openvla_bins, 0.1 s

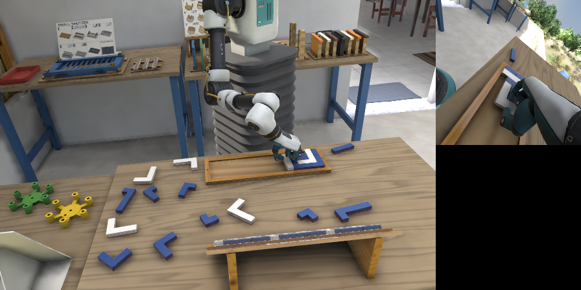R 245 55 1212, 6 82 57, 99 -11 5, 8, tips 18 30 107, 18 62 108, 7 45 63, -10 43 56, -22 42 51. Base. Camera 1536, -8 -85 -52

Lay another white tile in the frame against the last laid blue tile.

128 128 128 128 128 128 13 129 123 130 126 133 130 128 128 128 128 128 128 128 128 128 128 128 128
